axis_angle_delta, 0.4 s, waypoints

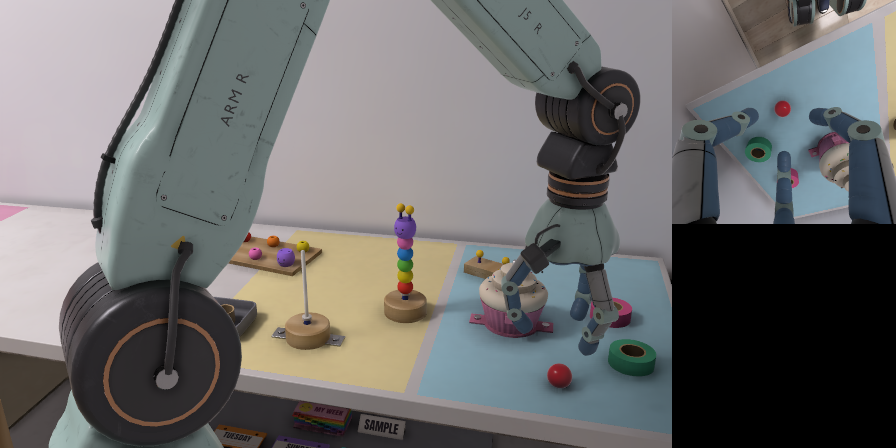R 350 -230 81, 1 0 -100, 65 76 1, 66, tips 0 -41 147, 35 21 146, -35 20 147. Base. Camera -338 -360 475, 79 49 -37, 51 -86 -4

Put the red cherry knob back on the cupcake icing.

position: -0.2 -0.2 -2.8; rotation: -0.10 -0.05 -0.99 3.5; gripper: 6.6; thumb: 0.0 0.0 0.0; index: 0.1 0.0 0.0; middle: 0.0 0.0 0.0
